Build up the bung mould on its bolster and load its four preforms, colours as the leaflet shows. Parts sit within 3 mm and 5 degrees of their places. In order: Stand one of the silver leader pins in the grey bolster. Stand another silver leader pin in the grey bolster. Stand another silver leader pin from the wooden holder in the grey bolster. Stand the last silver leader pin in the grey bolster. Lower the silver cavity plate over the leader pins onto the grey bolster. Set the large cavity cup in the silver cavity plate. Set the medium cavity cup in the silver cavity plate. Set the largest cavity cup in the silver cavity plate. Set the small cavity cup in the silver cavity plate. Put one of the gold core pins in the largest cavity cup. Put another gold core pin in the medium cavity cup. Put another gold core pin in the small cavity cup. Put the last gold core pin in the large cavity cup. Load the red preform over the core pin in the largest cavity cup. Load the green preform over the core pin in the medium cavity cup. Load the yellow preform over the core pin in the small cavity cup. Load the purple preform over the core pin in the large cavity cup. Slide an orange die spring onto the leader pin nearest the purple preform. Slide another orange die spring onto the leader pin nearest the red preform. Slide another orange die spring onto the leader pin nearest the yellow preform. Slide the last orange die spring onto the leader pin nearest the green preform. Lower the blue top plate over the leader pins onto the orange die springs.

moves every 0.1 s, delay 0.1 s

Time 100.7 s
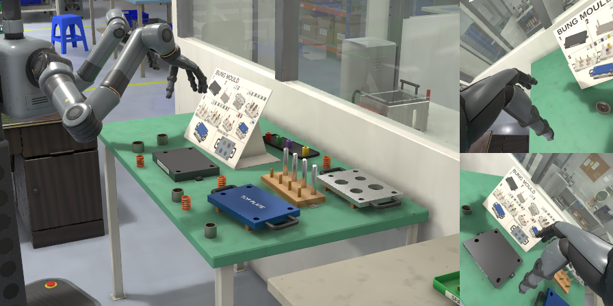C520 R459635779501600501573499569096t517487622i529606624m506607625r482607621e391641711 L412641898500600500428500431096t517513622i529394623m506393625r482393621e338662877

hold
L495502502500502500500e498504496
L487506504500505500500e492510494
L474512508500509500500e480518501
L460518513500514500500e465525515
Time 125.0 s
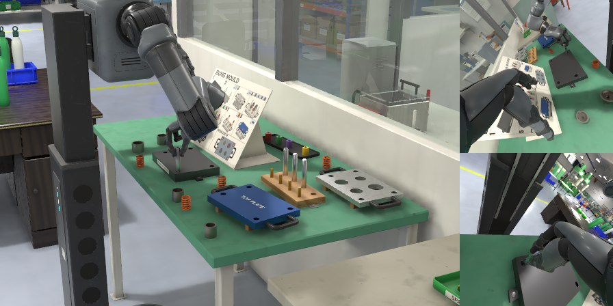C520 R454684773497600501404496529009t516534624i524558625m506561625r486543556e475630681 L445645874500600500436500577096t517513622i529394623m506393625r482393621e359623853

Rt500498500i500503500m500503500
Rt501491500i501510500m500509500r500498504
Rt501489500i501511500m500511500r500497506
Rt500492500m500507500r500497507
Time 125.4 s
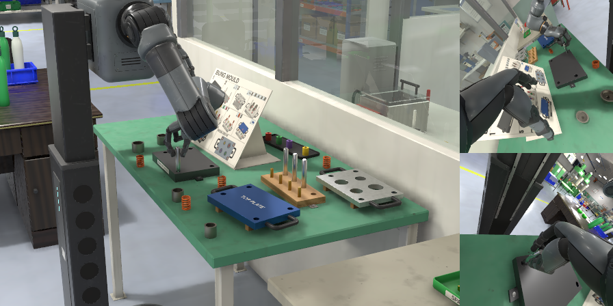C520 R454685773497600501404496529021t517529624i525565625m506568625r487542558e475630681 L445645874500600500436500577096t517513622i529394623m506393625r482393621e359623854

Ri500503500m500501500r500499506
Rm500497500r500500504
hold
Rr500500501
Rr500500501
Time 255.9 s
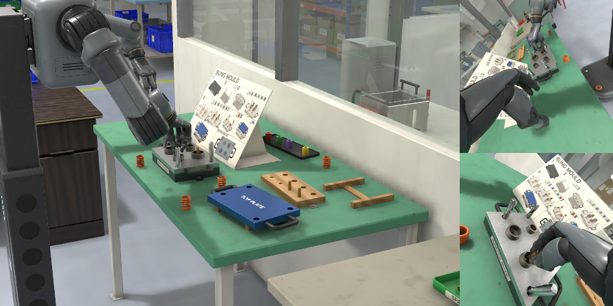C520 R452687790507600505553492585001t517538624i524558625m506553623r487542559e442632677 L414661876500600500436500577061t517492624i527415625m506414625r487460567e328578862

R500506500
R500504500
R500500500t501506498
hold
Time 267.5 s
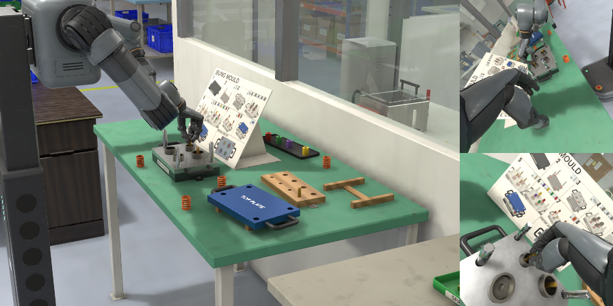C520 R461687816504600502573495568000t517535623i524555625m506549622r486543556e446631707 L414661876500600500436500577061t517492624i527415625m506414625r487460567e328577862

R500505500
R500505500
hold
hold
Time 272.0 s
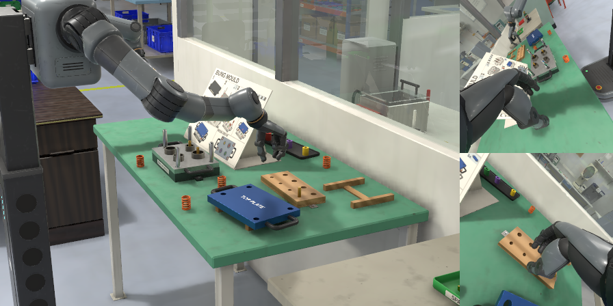C520 R530679745500600501585499553031t517523623i526571625m506570625r487540566e456611661 L414661876500600500436500577061t517492624i527415625m506414625r487460567e328577862

R537509462500503500500
R535510464500503500500e507491502
R533511465499503500500
R524511474499503500500
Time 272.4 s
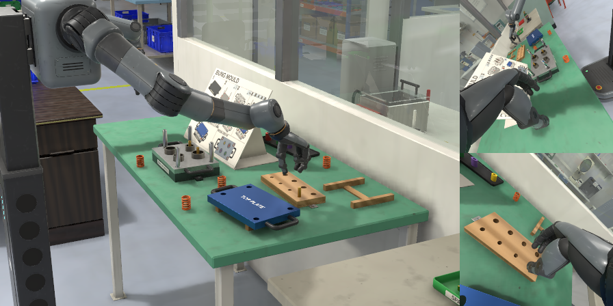C520 R545683729500600501587500549031t517523623i526571625m506570625r487540566e458608661 L414661876500600500436500577061t517492624i527415625m506414625r487460567e328577862

R512511488
R502508498
R499503500
hold
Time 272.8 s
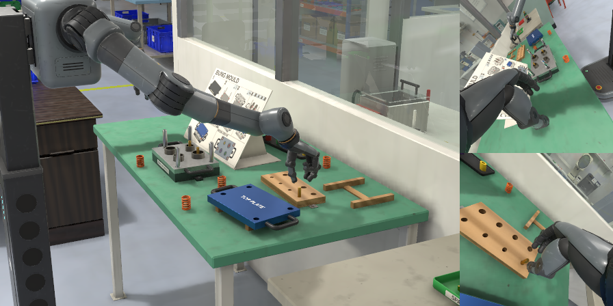C520 R550687724500600500588500548031t517523623i526571625m506570625r487540566e460608663 L414661876500600500436500577061t517492624i527415625m506414625r487460567e328577862

hold
R500501500i500499500m500499500
R499504499t500504500i499494500m500495500
R499508498501500499500
R498514498i499494500m500495500
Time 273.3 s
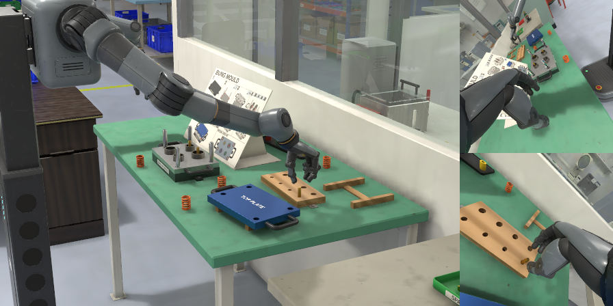C520 R550688724500600500588500548028t517524623i526569625m506569625r487540566e459608664 L414661876500600500436500577061t517492624i527415625m506414625r487460567e328577862

R498519499t500503501i499494500m500495500
R499516499i499494500m500495500
R501510499t500504500i499494500m500495500
Rt500506500i499493500m500495500
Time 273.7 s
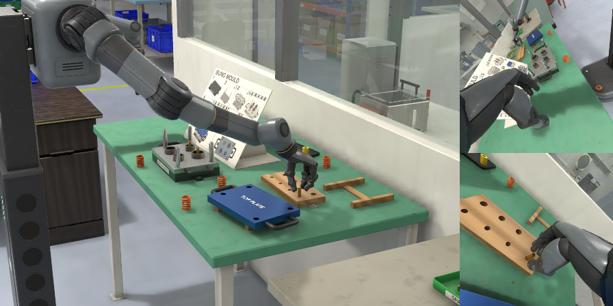C520 R549694723501600501588499548017t517528624i525561625m506562625r487540566e458611666 L414661876500600500436500577061t517492624i527415625m506414625r487460567e328577862

R500501500t500506500i499493500m500495500
Rt500505500i499494499m500495500
Rt500501500i500498499m500495500
Rt500504499i500496499m500499500
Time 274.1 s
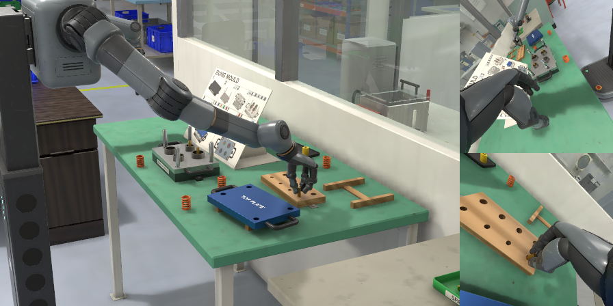C520 R550695723501600501588499548006t517533624i524555626m506556625r487540566e458612666 L414661876500600500436500577061t517492624i527415625m506414625r487460567e328577862

Rt501508497i499494498m500499498r500500499
Rt501512496i499491497m500498497r500500497
Rt502514496i499490497m500496498
Rt502512496i499490496r500500497
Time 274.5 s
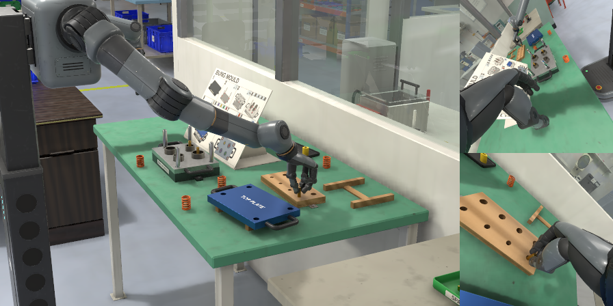C520 R550696723501600501588499548002t516535623i524555626m506553622r487540564e458612666 L414661876500600500436500577061t517492624i527415625m506414625r487460567e328577862

Rt503511497i499489496r500500497
Rr500500497
hold
R500498500r500500497
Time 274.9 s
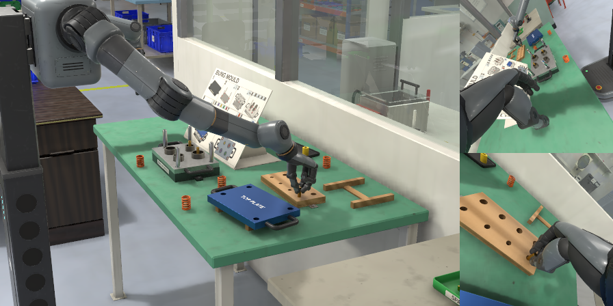C520 R550696723501600501588499548000t515536623i524555626m506550622r487540561e458612666 L414661876500600500436500577061t517492624i527415625m506414625r487460567e328577862

R500492500
R499484500
R496471502t504510497r500501498
R491462507
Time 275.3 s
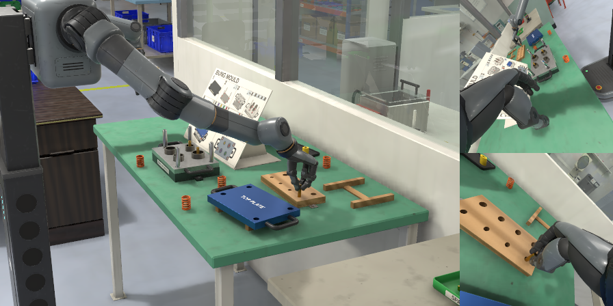C520 R550692723501600501588499548000t515536623i524555626m506550622r487540558e458611665 L414661876500600500436500577061t517492624i527415625m506414625r487460567e328577862

R479465517500498500500
R467476527500495500500i499488496r500502499e495491485
R461483532500494500500
R460488534500494501500
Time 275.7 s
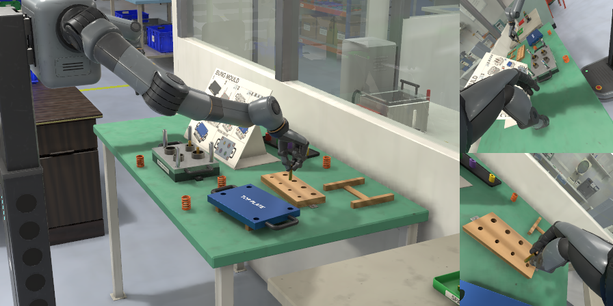C520 R541679730502600501586498550000t516536623i524555626m506550622r487542557e457606657 L414660876500600500436500577061t517492624i527415625m506414625r487460567e328578862

R459489535500494501500
R458490534500494500500
R458490534500494500500
R458490534500494501500
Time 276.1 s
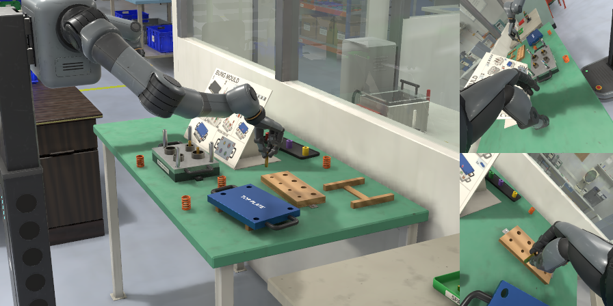C520 R523674744502600501582498558000t516536623i524555626m506550622r486543556e454607655 L414661876500600500436500577061t517492624i527415625m506414625r487460567e328577862

R459490534500494501500
R459490534501494500500e501508509
R458490535501494500500e502508512
R458489535500494500500
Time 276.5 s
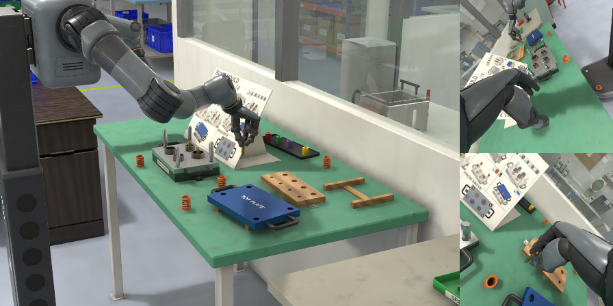C520 R505669759501600501576498565000t516536623i524555626m506550622r486543556e454611658 L414661876500600500436500577061t517492624i527415625m506414625r487460567e328577862

R458489534500494501500
R459489534500494501500
R459489534500494500500
R458490534500494500500
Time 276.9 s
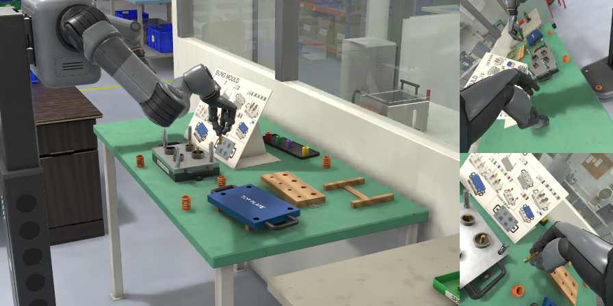C520 R487665774501600501570498571000t516536623i524555626m506550622r486543556e455616666 L414661876500600500436500577061t517492624i527415625m506414625r487460567e328577862

R459490534500494500500e504511529
R458489534500494500500e504510532
R458489534500494500500e502510534
R459491534500494501500e500509536
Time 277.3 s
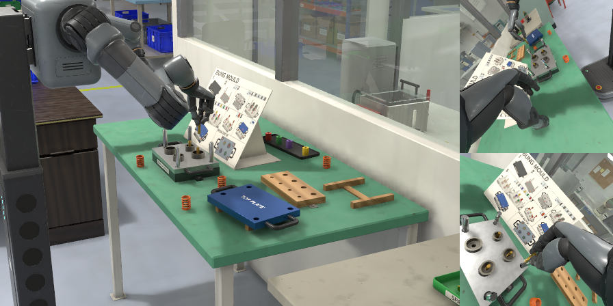C520 R469660789501600501564498577000t516536623i524555626m506550622r486543556e456622678 L414661876500600500436500577061t517492624i527415625m506414625r487460567e328577862

R460496533500493500500e498508535
R462504531501493500500e496507533
R469517525501495500500
R478528517500497500500t505510497i499487495
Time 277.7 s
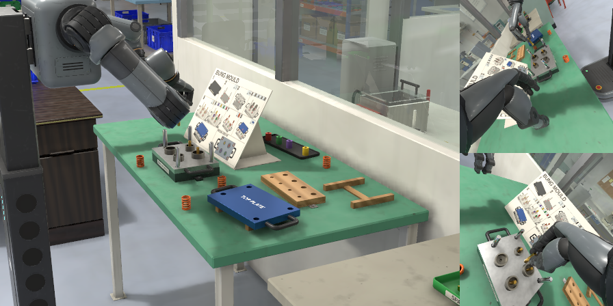C520 R452659803501600501556498583000t516536623i524555626m506550622r486543556e455625693 L414661876500600500436500577061t517492624i527415625m506414625r487460567e328577862

R488533509
R495532503501499501500
R499526500501499501500
R500521499
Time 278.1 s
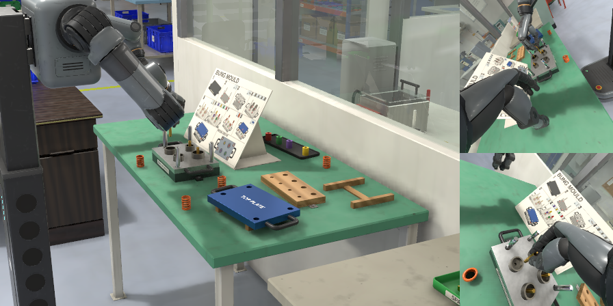C520 R445672808501600501553499585001t517535624i524555626m506550622r486543556e451629698 L414661877500600500436500577061t517492624i527415625m506414625r487460567e328577862

R500515499
R500510500
R500505500
R500502500
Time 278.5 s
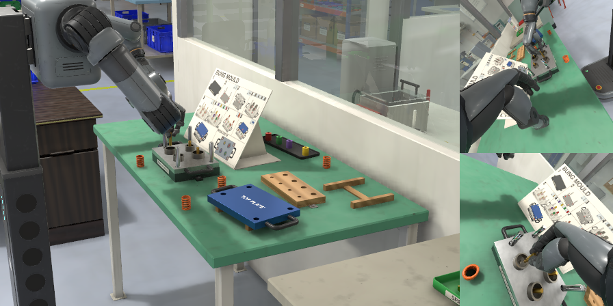C520 R445679808500600501553498585001t518535624i524555626m506550622r486543556e449631697 L414661876500600500436500577061t517492624i527415625m506414625r487460567e328577862

hold
hold
R500501499
R500502500503500499500t502511497i499488495
R499504500505500498500
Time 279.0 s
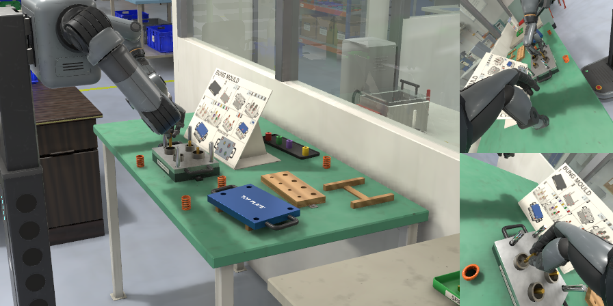C520 R445680808500600502553498585001t518535624i524555626m506550622r486543556e448631697 L414661876500600500436500577061t517492624i527415625m506414625r487460567e328577862

R499505500505500499500
R499505500
R499505500502500500500
R499506500
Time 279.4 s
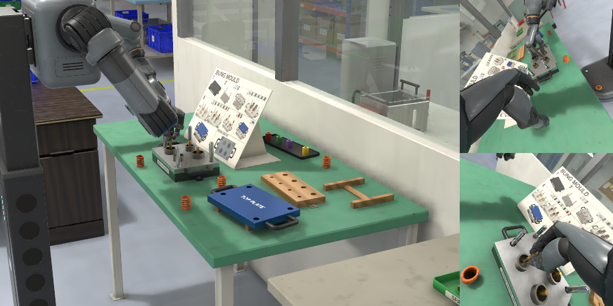C520 R445682808502600507553493585001t517535624i524555626m506550622r486543556e447632694 L414661876500600500436500577061t517492624i527415625m506414625r487460567e328577862

R500506500
R500505500e502499502
R500505500
R500506500
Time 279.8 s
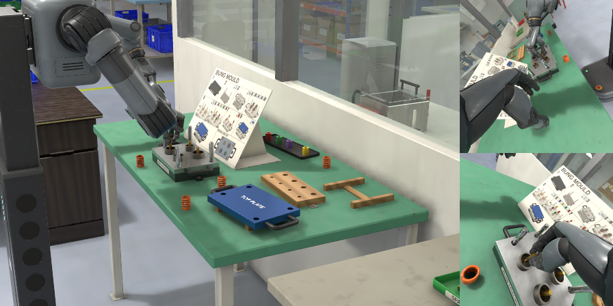C520 R445684808502600508553492584001t517535624i524555626m506550622r486543556e446632694 L414661876500600500436500577061t517492624i527415625m506414625r487460567e328578862

R500506500
R500505500
R500505500
R500505500
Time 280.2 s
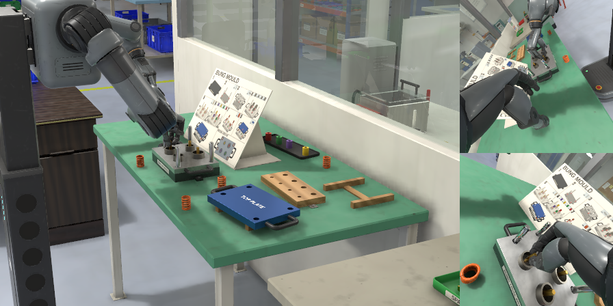C520 R445687808502600508553492584001t517535624i524555626m506550622r486543556e446633694 L414661876500600500436500577061t517492624i527415625m506414625r487460567e328577862

R500506499
R500506499
hold
R500500500
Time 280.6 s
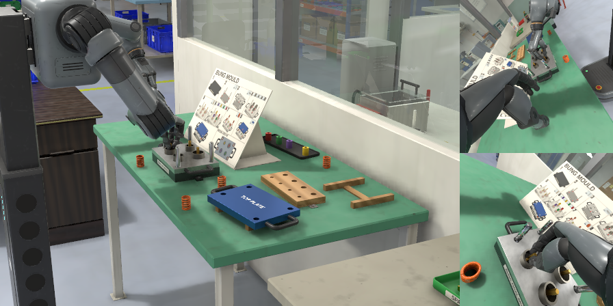C520 R445689808502600509553492585001t517535624i524555626m506550622r486543556e445633694 L414661876500600500436500577061t517492624i527415625m506414625r487460567e328577862

hold
hold
hold
hold
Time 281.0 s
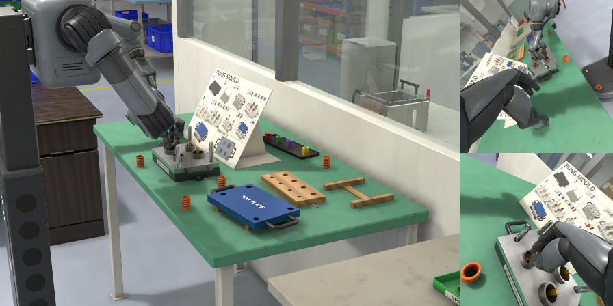C520 R445689808502600509553492584001t517535624i524555626m506550622r486543556e445633694 L414661876500600500436500577061t517492624i527415625m506414625r487460567e328578862

R500500499
Rt503509498i499490496
Rt501504499i500496499
R500499500t500499500i500501500
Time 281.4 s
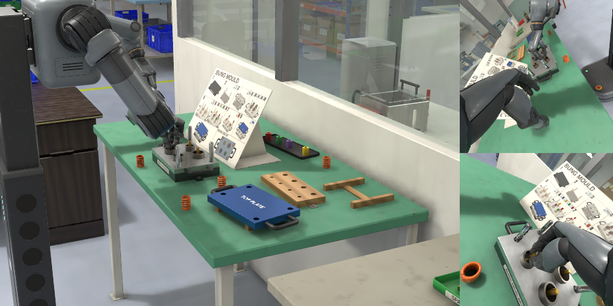C520 R445689808502600509553492584001t517535624i524555626m506550622r486543556e445633694 L414661876500600500436500577061t517492624i527415625m506414625r487460567e328578862

R500498500i500501500m500501500
Rt500498500i500501500m500503500
Rt500498499i500502499m500504500
Rt500496500i500504500m500506501
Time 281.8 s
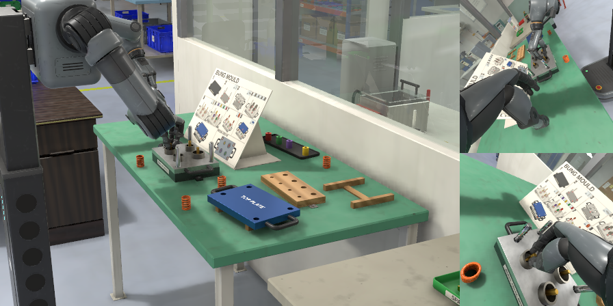C520 R445688808502600509553492584004t516533624i524557626m506551622r486543556e445633694 L414661876500600500436500577061t517492624i527415625m506414625r487460567e328578862

Rt500491500i501512499m500512502r500499505
Rt501494500i501510499m500512501
Rt501497500i501506499m500509501r500499505
Rr500499505
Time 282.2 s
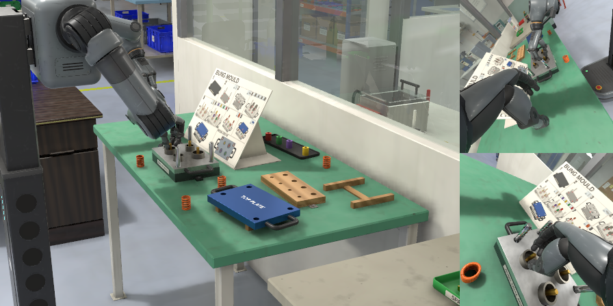C520 R445688808502600509553492584022t516526624i525566625m506563624r487542560e445633694 L414661876500600500436500577061t517492624i527415625m506414625r487460567e328577862

R500496500r500499505 L497498500500501500500t500495500i500504500m500505500
R500489500r500499504 L492495501500502500500
R502478498 L482491503500505500500t500495500m500505500
R503465494 L472486505500508500500t500496500i500504500m500505500
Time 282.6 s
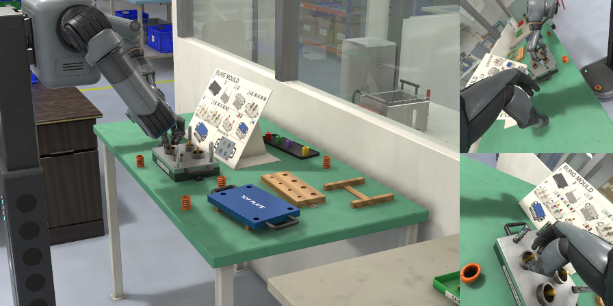C520 R445686808502600509553492584025t517526624i525567624m506567624r487541566e446633694 L412660877500600500438500578054t517489624i527418625m506418625r487460567e328576862

R509462485499500500500 L467482505500509500500t500501500i500501500m500501500
R517468473499502500500e515486476 L467481504500510500500t500494500i500504500m500504499r500500499e490474493
R524480463499503500500 L473484503500509500500t500499500m500501500r500501500e487488492
R528492457498503500500 L481489502500506500500t500495499i500503499m500504499r500500499
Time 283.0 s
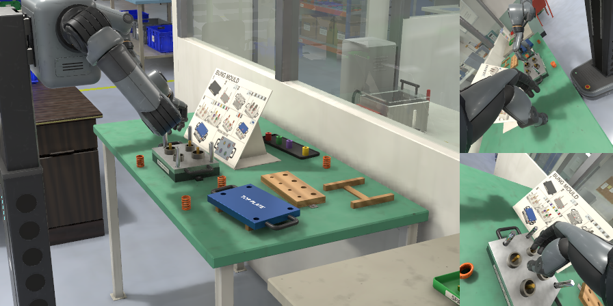C520 R449672802502600508554492584025t517526624i525567624m506567624r487540566e450629688 L399653879500600500448500586048t517486624i527420625m506422625r487460567e324565860

R529499454498503501500 L489494501t499500500m500500499r500500501
R529502454499503501500 Lt499500500m500499500
R530502453498503500500e499476457 L499500501t500501500
R530502453498503500500e499472459
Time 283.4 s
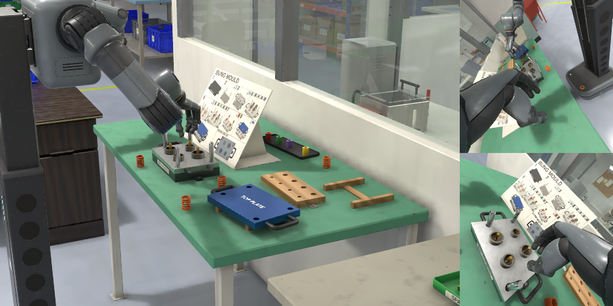C520 R461670783502600506558494581025t517526624i525567624m506567624r487540566e452622669 L394650879501600500453500588043t516483623i526424624m506423624r487460567e320565858

R530502454499503500500e497471462
R530503454499503501500
R530502453498503501500
R530502454498503500500
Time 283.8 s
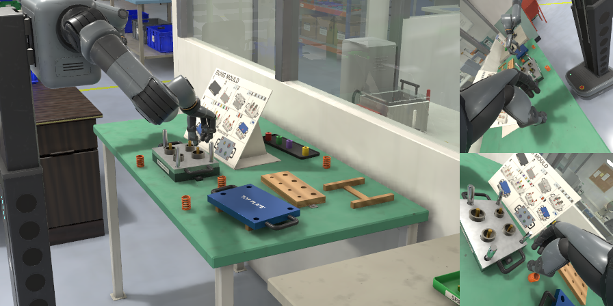C520 R474671762501600504561496579025t517526624i525567624m506567624r487540566e450609652 L394650879500600500453500588044t517483623i526423624m506422625r487460567e320564858

R529502454499503500500
R529502455499503501500
R524501463499503500500
R516501476499502500500
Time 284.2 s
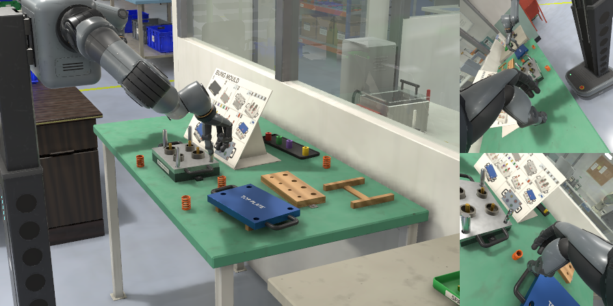C520 R487672743501600502565498576025t517526624i525567624m506567624r487540566e447595641 L394650879500600500453500588044t517483623i526423624m506422625r487460567e320564858

R508501488499501500500
R503500496499501500500
R500500500
R499500501
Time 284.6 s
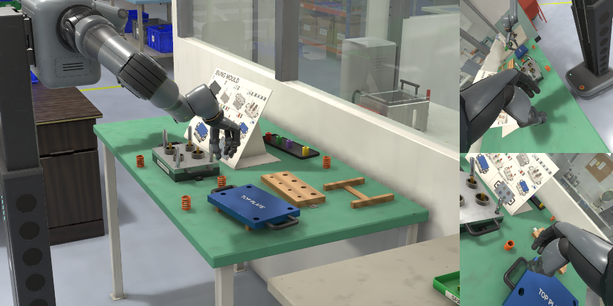C520 R492672736501600501566499575025t517526624i525567624m506567624r487540566e446591638 L394650879500600500453500588044t517483623i526423624m506422625r487460567e320564858

hold
hold
hold
R500496500e502493501 L500496500e501495500
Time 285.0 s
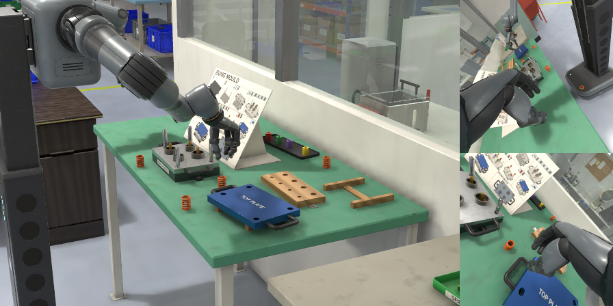C520 R491672736501600501566499575025t517526624i525567624m506567624r487540566e446591638 L394650879500600500453500588044t517483623i526423624m506422625r487460567e320564858

R500489500e502486501 L500489500e501488500
R500481500e501480500 L500481500e500482500
R499475500e500477499 L499475499e498480499
R500475500e500477499 L499475499e498480499
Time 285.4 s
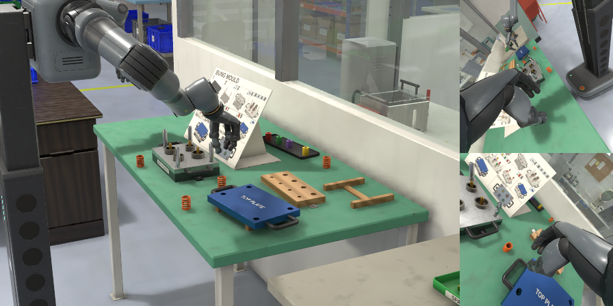C520 R491664736501600501566499575025t517526624i525567624m506567624r487540566e446583638 L394642879500600500453500588044t517483623i526423624m506422625r487460567e320558858

R500477499e500478500 L500478499e499480500
R501478500e500478500 L501478500e501479500
R501480500e500479500 L500480500e501479500
R500481500e500480500 L500481500e500480500
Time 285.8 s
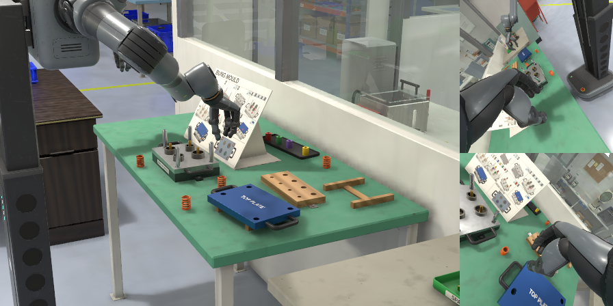C520 R491656736501600501566499575025t517526624i525567624m506567624r487540566e447576638 L394634879500600500453500588044t517483623i526423624m506422625r487460567e320551858

R500481500e500480500 L500480500e501480500
R499481500e500481500 L500480500e501480500
R500483500e500483500 L500483500e501482501
R500490500e499488501 L500490500e503483502
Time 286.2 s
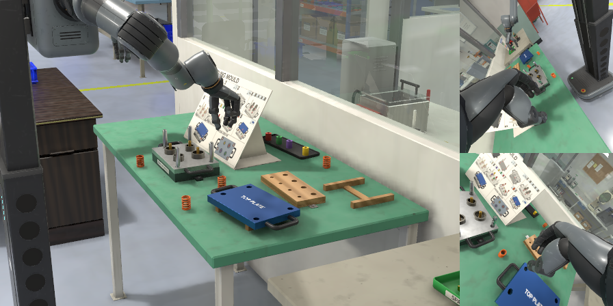C520 R491647736501600501566499575025t517526624i525567624m506567624r487540566e447567638 L394625879500600500453500588044t517483623i526423624m506422625r487460567e320542858

R500497500
hold
hold
hold
